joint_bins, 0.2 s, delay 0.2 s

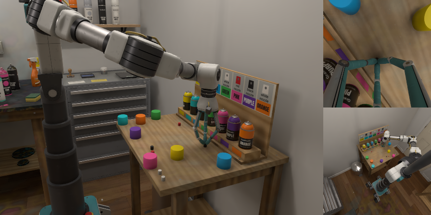R joints 65 55 -85 94 73 -75 -79, 571 -351 873, 0 0 -100, -50 86 0, 2, tips 0 -7 198, 6 4 198, -6 4 198. Torso joints 482. Base. Camera 28 -1172 1364, 36 87 -33, 92 -38 1

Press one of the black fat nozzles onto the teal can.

128 128 128 128 128 128 128 0 128 130 128 126 126 128 131 127 128 128 128 128 128
